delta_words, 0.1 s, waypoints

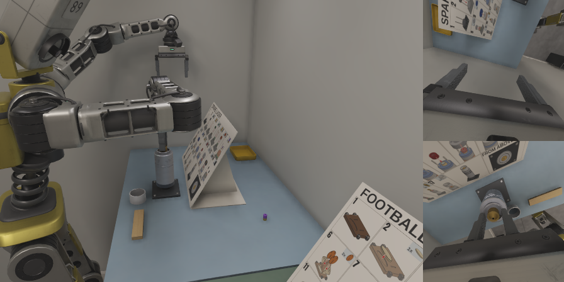R -167 357 897, 0 100 1, 1 1 -100, 35. L -169 156 1222, 0 100 -1, -97 0 -24, 110. Base. Camera 1397, 0 35 93, 100 -1 0

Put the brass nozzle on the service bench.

R right 0 ccw 25 close 35 L left 1 cw 1 B500500500
